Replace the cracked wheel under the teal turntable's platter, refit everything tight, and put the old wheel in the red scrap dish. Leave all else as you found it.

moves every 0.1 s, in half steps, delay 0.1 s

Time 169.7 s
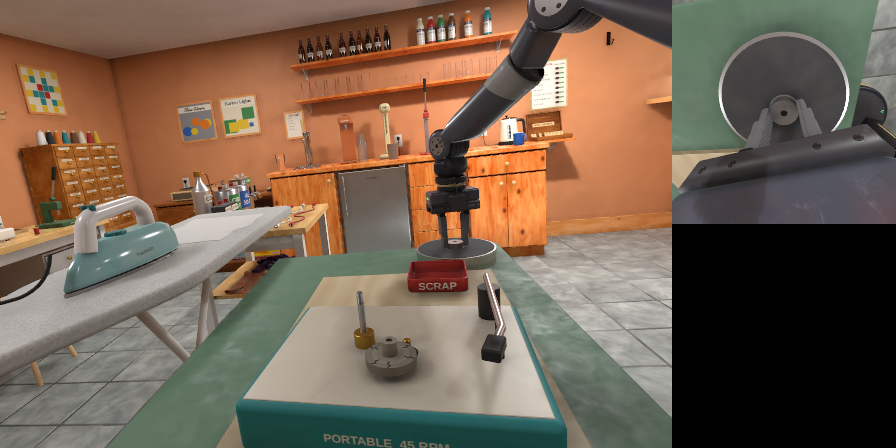C511 R561571476500600500600500504037e596459419

hold
hold
hold
hold
R501492498
R501468498
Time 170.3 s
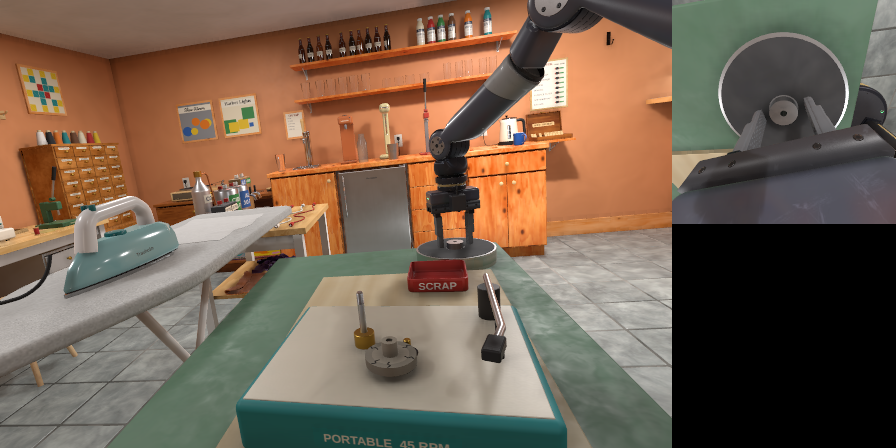C511 R561571476500600500600500504058e596459419

R500440496
R499416491
R494406482500496500500
R486404466500492500500
R479420446500488500476
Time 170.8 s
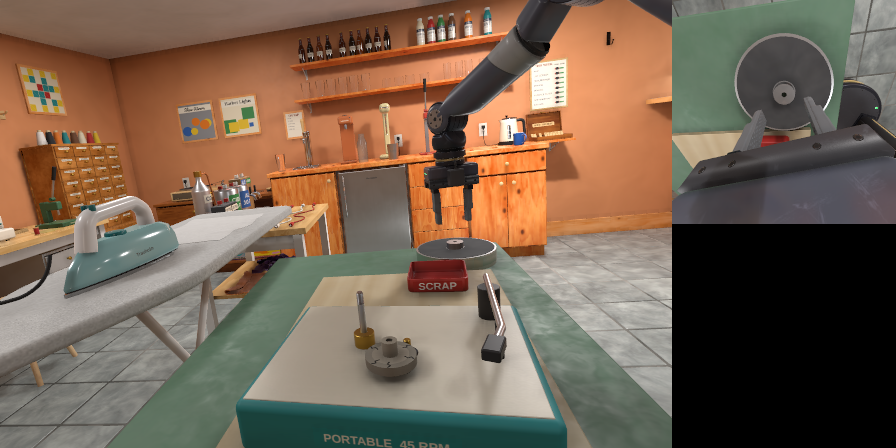C511 R559551473500600500600500506058e599446411

R468436426500482500500
R465458412498480499500
R463480407498478499500
R460490403500478500500
R460496403500478500500
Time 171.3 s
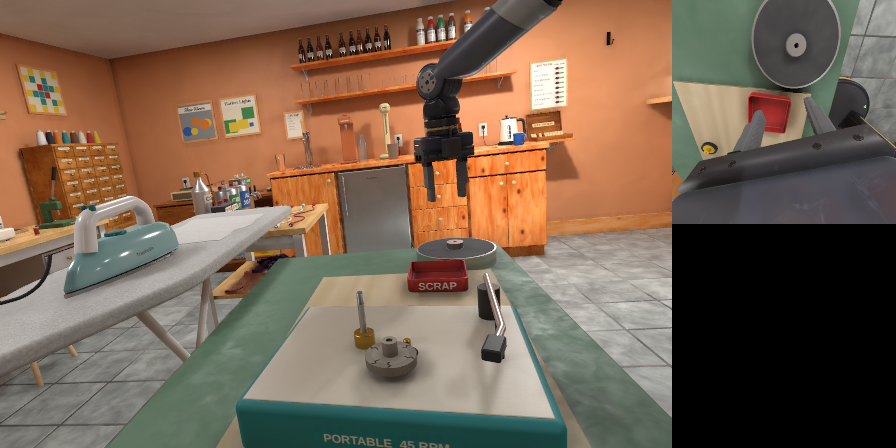C511 R550539451500600500597500524057e597434396

R460498403499478502500
R462500404499478502500
R462500404500478500500
R460498405498478499500
R459498402498476499500
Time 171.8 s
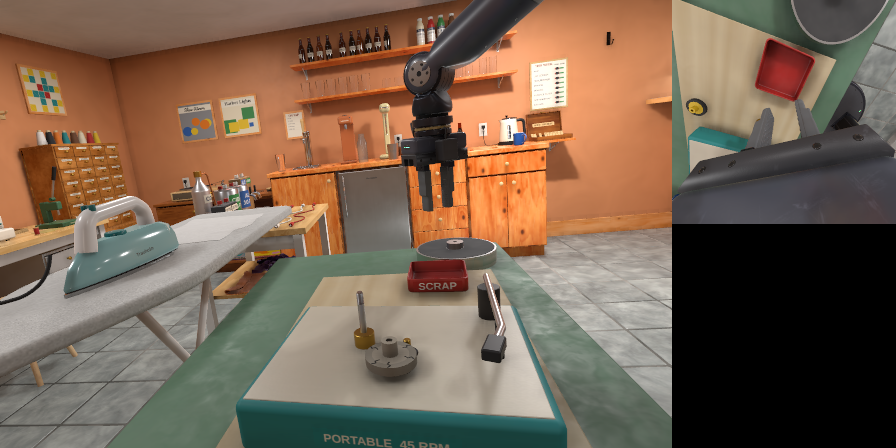C511 R539539424500600501590500544034e593429383

R461500406500478500500
R461500406499478502500
R462498404497478501500
R460498403498478499500
R460498403500478500500
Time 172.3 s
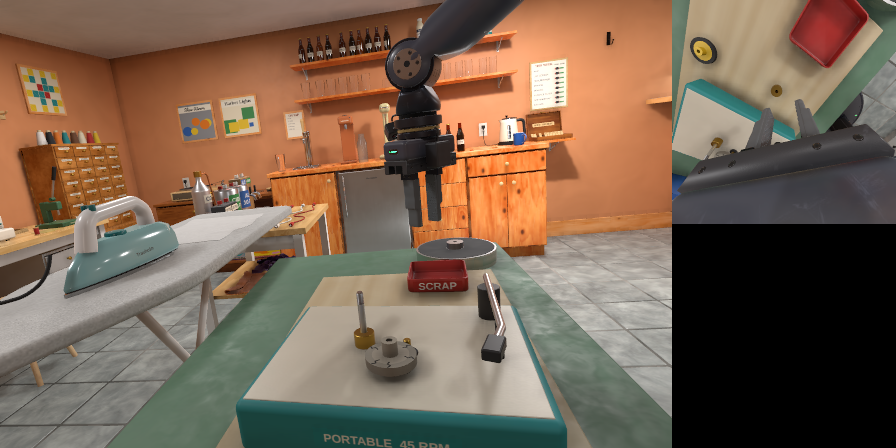C511 R527539397500600500578500562034e588428371

R461498406499478502500
R462498404499478502500
R462500404500478500500
R460500403498476499500
R461498408497478501500
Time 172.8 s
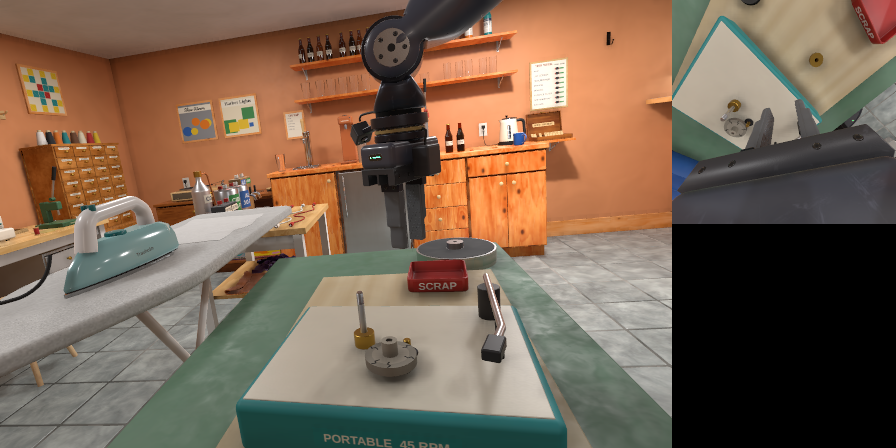C511 R516539371500600501563499578034e582430359

R462498410499480502500
R466502416499480502500
R476508438500484500500
R487510464500492500500
R495506485
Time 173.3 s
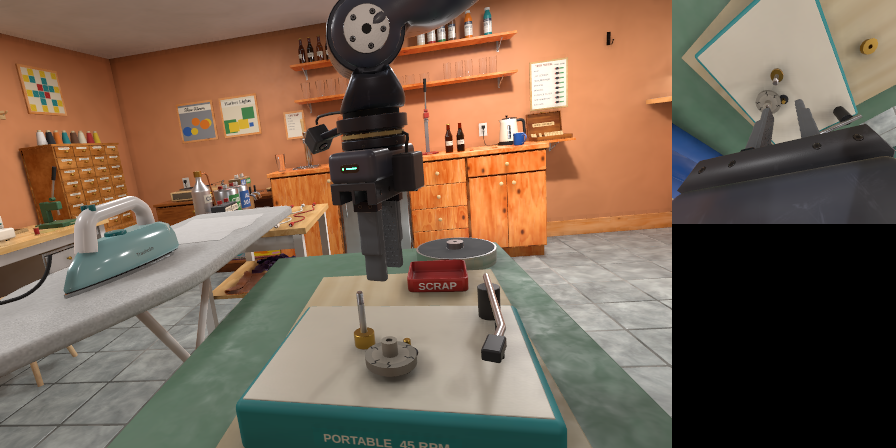C511 R507540349500600501549499587034e577435350

hold
hold
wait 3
R501498503
hold
hold
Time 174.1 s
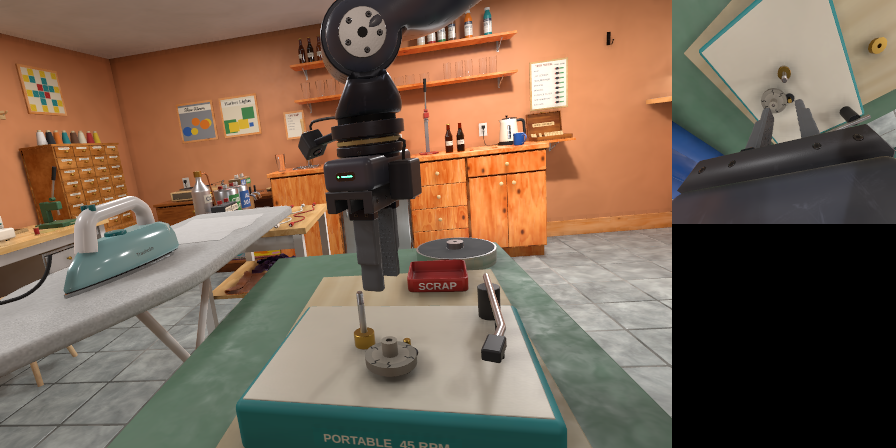C511 R506541348500600500549500587034e576435350

R501512481498494499500
R500528463498492499500
R500550470500494500500
R501564483499496502500
R503558493
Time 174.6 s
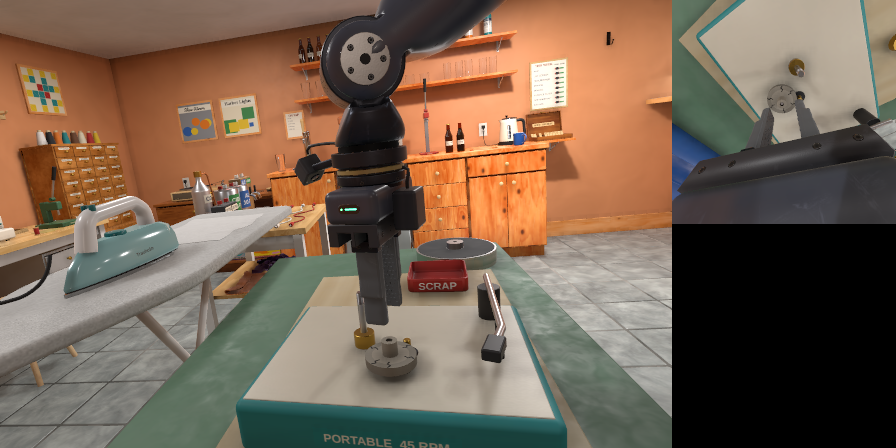C511 R506551342500600500544500590034e572440347

R503540499
R502518501
hold
hold
R502498501500500500466
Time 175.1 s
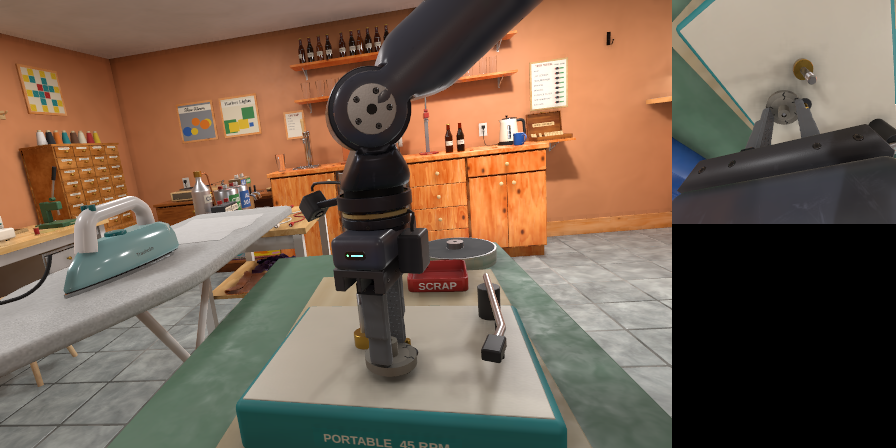C511 R505557342500600500544500590034e569443347

hold
hold
hold
hold
hold
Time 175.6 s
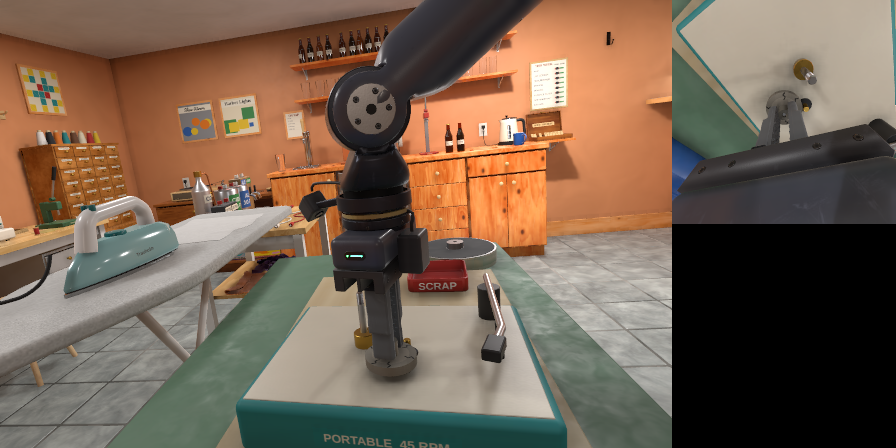C511 R505557342500600500544500590014e569443347

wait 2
R504478502
R504456502
R504440506
R506434516500504500500
R518440545500510500500
R530456573500518500500
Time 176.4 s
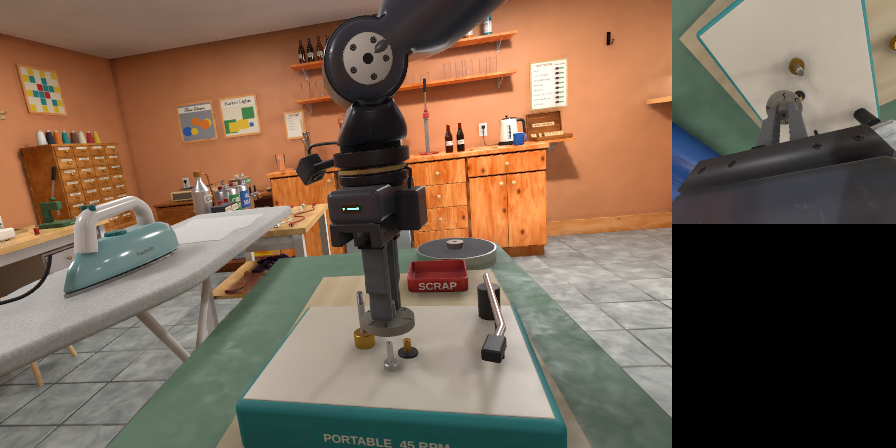C511 R506544344500600500546501589014e576435349

R537476593500522500500
R539492599500524500500
R539498599500524500500
R541498599503524499500
R542498602503524499500
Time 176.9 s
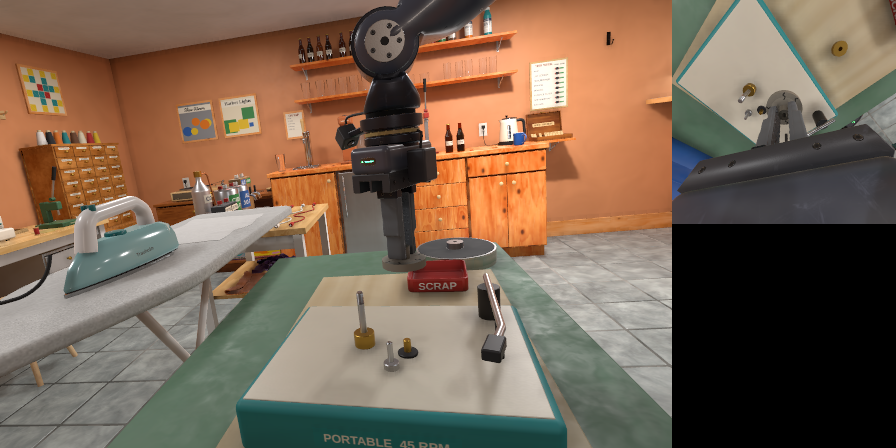C511 R516539370500600499564501577014e584430361

R541500599500524500500
R541500599500524500500
R541498599500524500500
R539498599502524501500
R540502601502524501500
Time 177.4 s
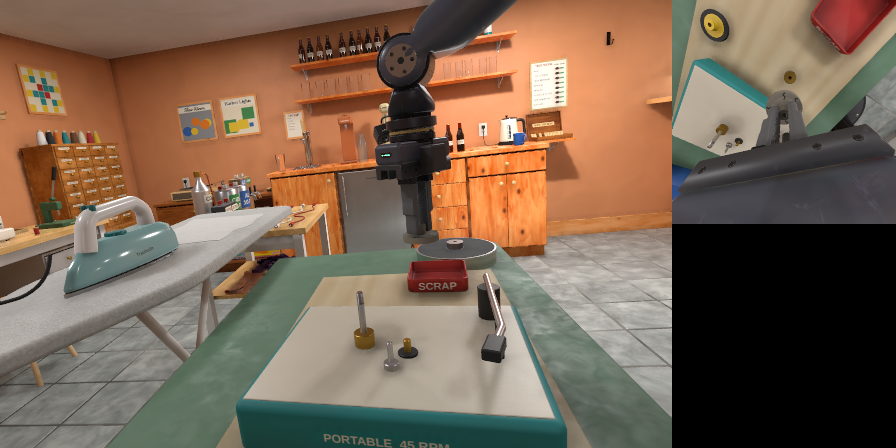C511 R527539398500600499580501560014e589429374

R540510601501524498500
R540520597501522498500
R536536589502522501500
R534552584502520501500
R525568565500516500500
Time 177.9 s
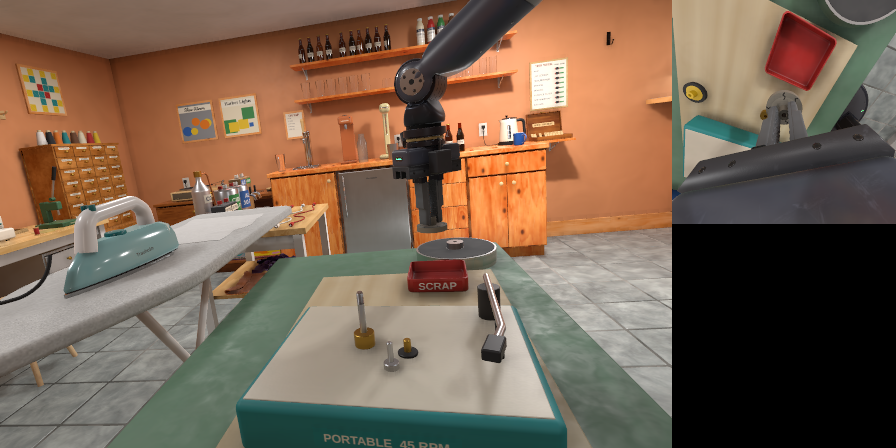C511 R537546424500600500591500541014e590434388

R519580547500512500500
R511572524
R505552509502502501500
R502526501
hold
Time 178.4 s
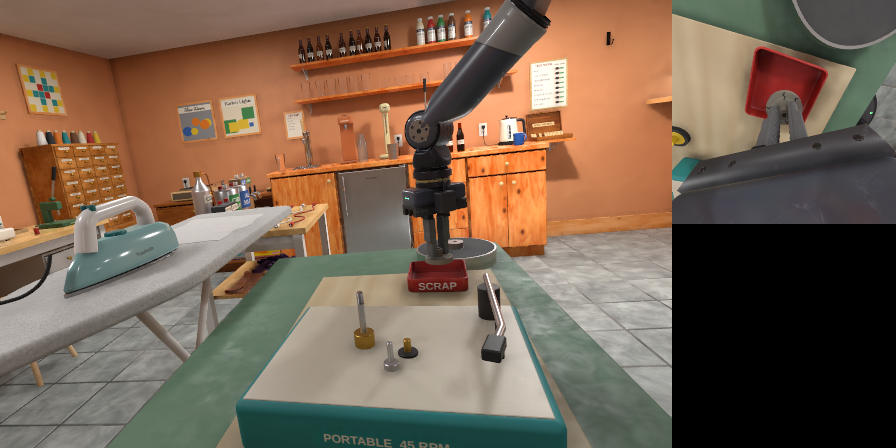C511 R541564433500600500594500534014e585444396

R503498499
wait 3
R501498498
hold
R501498498
R501500498
hold
hold
R500512511
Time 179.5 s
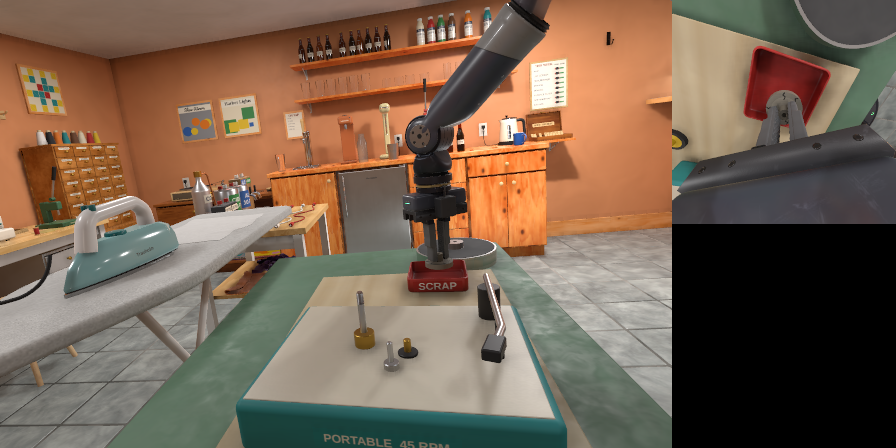C511 R540564433500600500594500534014e585444396

R499526519
R500534515
R500534506
R502524501
R503516499
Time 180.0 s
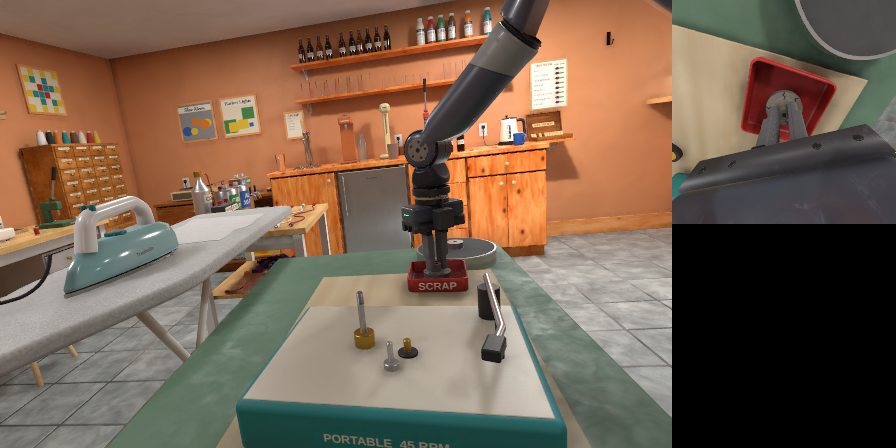C511 R540572436500600500594500534014e582450400

hold
hold
R501502498500500500520
hold
hold
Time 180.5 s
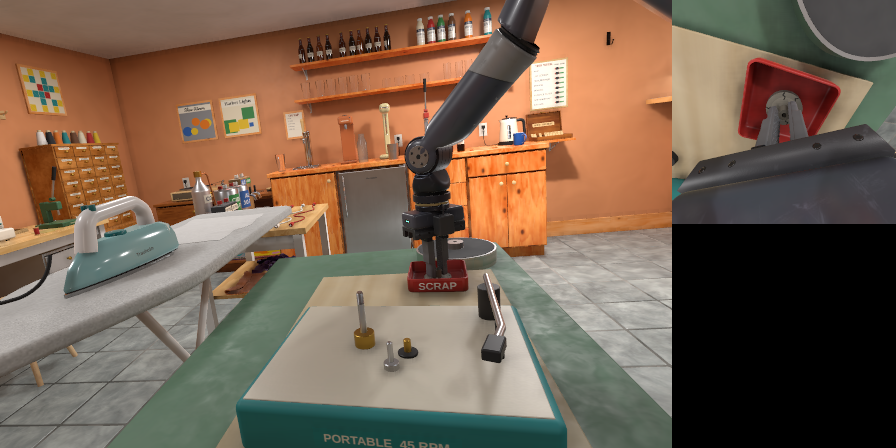C511 R540573436500600500594500534024e582451400

hold
R502494501
R502474501
R497454497500498500500
R471454481500494500500
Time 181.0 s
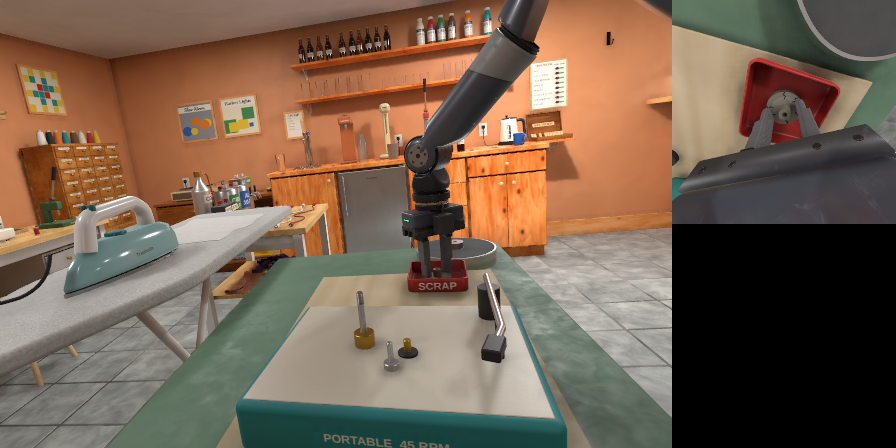C511 R540570436500600500594500534034e583448399

R440466466500490500500
R421482456500486500500
R416494452500484500500
R419500451500484500500
R416500452499484502500
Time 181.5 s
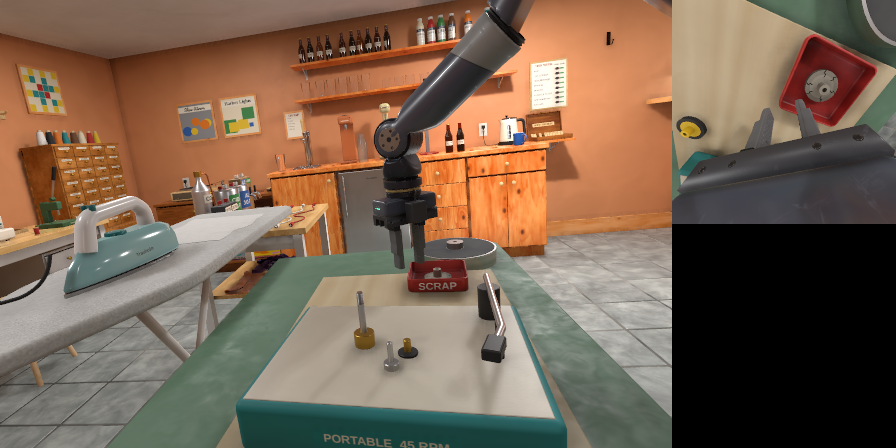C511 R521564426500600500589500545034e574451391

R416500452499484502500
R416498452500484500500
R416498452500484500500
R414498451499484502500
R417500454499484502500
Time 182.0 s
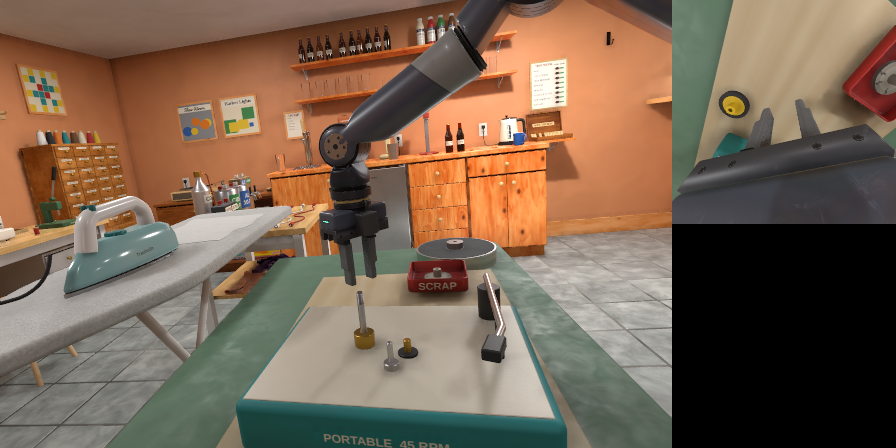C511 R498564413501600500581500558034e563463383

R423504457500486500500
R448516469500490500500
R474526485
R493516497
hold
